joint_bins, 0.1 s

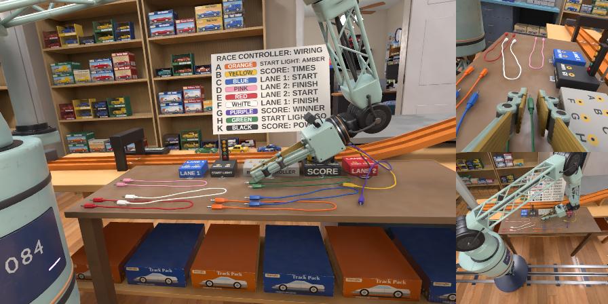R joints -32 69 84 27 85 13, 469 459 37, -88 -3 -47, -3 100 0, 20. Torso joints 200. Base. Camera 514 -308 303, -17 95 -25, 99 16 -7

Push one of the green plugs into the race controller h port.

128 128 128 128 128 128 29 128 128 128 128
